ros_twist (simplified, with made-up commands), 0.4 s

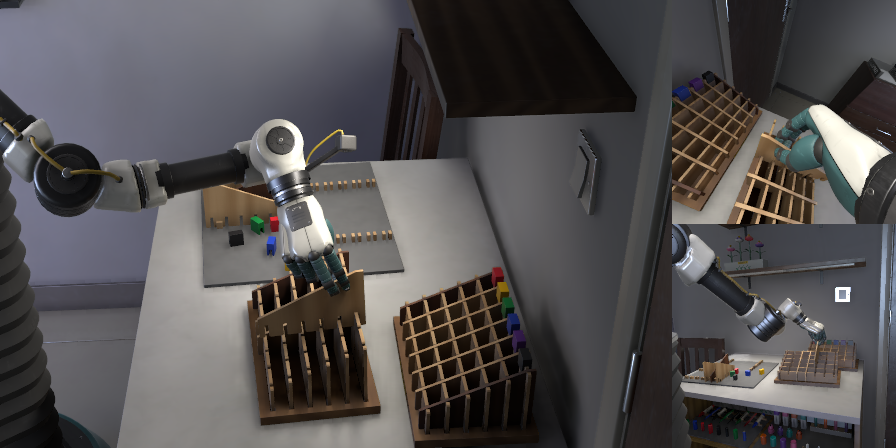R 398 -704 173, 27 -24 -93, -56 -83 5, 0, tips 15 39 124, 24 53 125, 6 54 125, -10 43 56, -22 41 51. Base. Camera -383 -1709 1067, 52 67 -53, 79 -62 -1

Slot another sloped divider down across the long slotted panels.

twist: {linear: {x: -0.001, y: -0.001, z: -0.006}, angular: {x: 0.00, y: 0.00, z: 0.00}}
gripper: {position: 0.000}
thumb: {thumb_x: 0.000, thumb_y: 0.000, thumb_z: 0.000}
index: {index_x: 0.000, index_y: 0.000, index_z: 0.000}
middle: {middle_x: 0.000, middle_y: 0.000, middle_z: 0.000}
ring: {ring_x: 0.000, ring_y: 0.000, ring_z: 0.000}
little: {little_x: 0.000, little_y: 0.000, little_z: 0.000}
cmd_vel: {linear: {x: 0.000, y: 0.000}, angular: {z: 0.000}}
